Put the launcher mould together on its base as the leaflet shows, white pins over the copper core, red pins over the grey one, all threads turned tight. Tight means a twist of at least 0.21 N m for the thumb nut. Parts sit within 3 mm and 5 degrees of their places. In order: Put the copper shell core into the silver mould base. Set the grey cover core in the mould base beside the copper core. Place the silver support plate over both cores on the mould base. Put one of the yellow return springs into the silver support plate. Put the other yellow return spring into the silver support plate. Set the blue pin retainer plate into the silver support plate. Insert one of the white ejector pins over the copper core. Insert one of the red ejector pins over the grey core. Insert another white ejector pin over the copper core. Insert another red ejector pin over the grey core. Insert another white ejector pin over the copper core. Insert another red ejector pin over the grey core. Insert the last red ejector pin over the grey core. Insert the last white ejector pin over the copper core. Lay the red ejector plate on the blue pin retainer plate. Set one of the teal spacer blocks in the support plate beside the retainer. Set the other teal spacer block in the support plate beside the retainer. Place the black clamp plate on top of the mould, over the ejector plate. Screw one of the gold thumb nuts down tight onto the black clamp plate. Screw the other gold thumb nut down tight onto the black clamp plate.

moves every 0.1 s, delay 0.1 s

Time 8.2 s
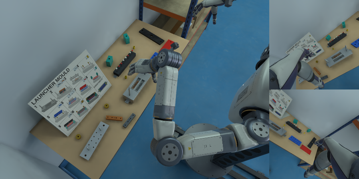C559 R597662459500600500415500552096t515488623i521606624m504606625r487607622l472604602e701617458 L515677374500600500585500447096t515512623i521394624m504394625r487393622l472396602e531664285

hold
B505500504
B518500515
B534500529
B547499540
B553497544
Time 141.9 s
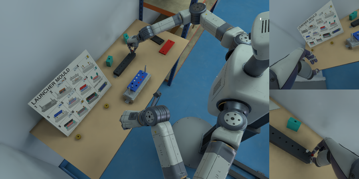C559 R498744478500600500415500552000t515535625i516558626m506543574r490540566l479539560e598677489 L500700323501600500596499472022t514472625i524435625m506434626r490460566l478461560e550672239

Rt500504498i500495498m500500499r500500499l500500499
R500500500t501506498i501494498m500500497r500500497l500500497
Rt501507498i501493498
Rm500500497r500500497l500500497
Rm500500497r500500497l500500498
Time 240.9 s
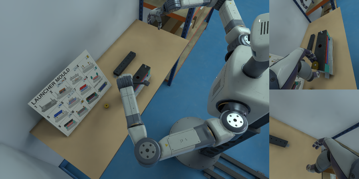C559 R535700492500600500431500572067t515506624i524588625m507588625r490540566l479539560e632661499 L495726387500600499513499401038t515480624i524427625m506427625r490460566l478460559e516677285

L500500500500455500500l501501501e500515504
L500500500500453500500
L499500500500451500500
L500500501500449500500
L500500501500451501500
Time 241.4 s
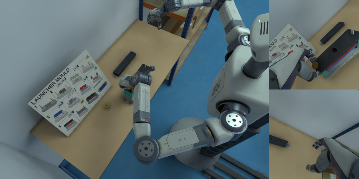C559 R535700492500600500431500572067t515506624i524588625m507588625r490540566l479539560e632661499 L495726387501600500586499448038t515480624i524427625m506427625r490460566l479461560e515680290

L500500501499467501500
L500500500499485500500
hold
hold
hold
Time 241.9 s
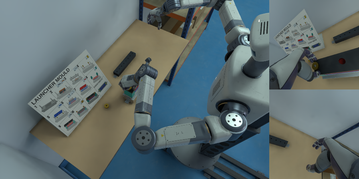C559 R535700492500600500431500572067t515506624i524588625m507588625r490540566l479539560e632661499 L495726387500600500597500476038t515480624i524427625m506427625r490460566l479461560e513681297

Lt500495500i500505500m500504501
hold
Lt500495500i500505500m500505500
Lt500496500i500505500m500506500
Lt500496500i500505500m500506500
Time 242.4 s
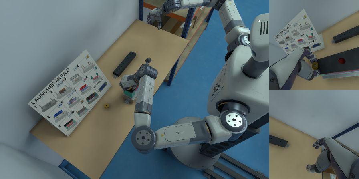C559 R535700492500600500431500572067t515506624i524588625m507588625r490540566l479539560e632661499 L495726387500600500597500476028t515475624i524432625m506432625r490460566l479461560e513681297

Lt499500500i500505500m500505500
Lt500496499i499502499m500502499
Lt501485496i499507498m500507497r500500498l500499498
Lt502473491i498511496m500511495r500500497l500500497
Lt503470489i498514495m499514494l501500497
Lr500500497l501500497
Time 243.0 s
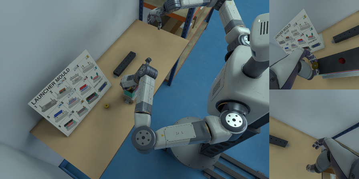C559 R535700492500600500431500572067t515506624i524588625m507588625r490540566l479539560e632661499 L495726387500600500597500476020t516471624i524436625m506436625r490460563l479461557e513681297

Li498515495m499515493r500500497
L500500499500504500500l500500498
L500500499500511500500r500500497l500500498
L500500500500518500500
L500500500500521500500t501472489m500514494r500499497l500499498
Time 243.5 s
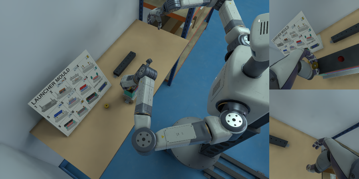C559 R535700492500600500431500572067t515506624i524588625m507588625r490540566l479539560e632661499 L495726387500600500593500463020t517471624i524437625m506436625r491460559l479461554e514681294

L500500500500521500500
L500500500500521500500e503496484
L499500500500521500500r499499498l500499499
L499500500500521500500
L499500500500521500500
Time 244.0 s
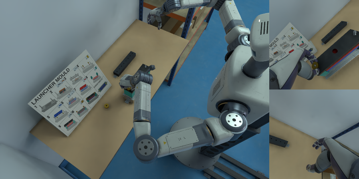C559 R535700492500600500431500572067t515506624i524588625m507588625r490540566l479539560e632661499 L495726387500600499573499432020t516471624i525437625m506436625r490458557l478459552e516680287

L499500500501521500500i497514495r500498499l500499499
L499500500501521500500
L499500500500521500500
L499500500500521500500
L499500500500520500500
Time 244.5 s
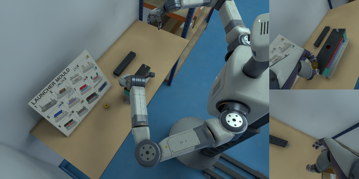C559 R535700492500600500431500572067t515506624i524588625m507588625r490540566l479539560e632661499 L495726387500600499547499412020t516472624i524437625m506436625r490457556l478458551e517680284

L499500500500521500500
L499500500500521500500
L499500500500521499500
L499500500500521499500e499501504
L499500500500521500500
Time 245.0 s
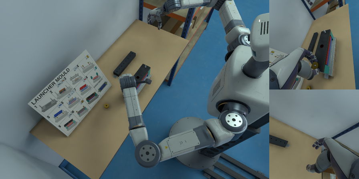C559 R535700492500600500431500572067t515506624i524588625m507588625r490540566l479539560e632661499 L495726387500600500509500400020t516472624i524437625m506436625r490457556l478458551e517681284

L499500500500521500500
L499500500500521500500
L499500500500521500500
L499500500500521500500
L499500501499521500500
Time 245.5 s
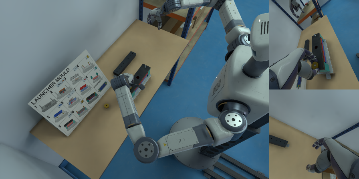C559 R535700492500600500431500572067t515506624i524588625m507588625r490540566l479539560e632661499 L495726387500600500473500404020t516471624i524437625m506436625r490457556l478458551e515684289

L499500501499521500500
L499500501500521500500
L499500500500521500500e496497518
L499500500499521500500
L499500501499518500500
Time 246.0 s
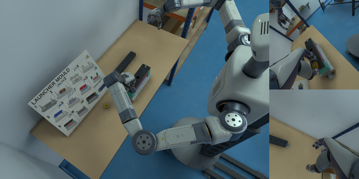C559 R535700492500600500431500572067t515506624i524588625m507588625r490540566l479539560e632661499 L495726387499600500443500418020t517471624i524437625m506436625r490457556l478458551e514684296

hold
L499500501500503500500
Lt499472489
hold
L500500501500500500500
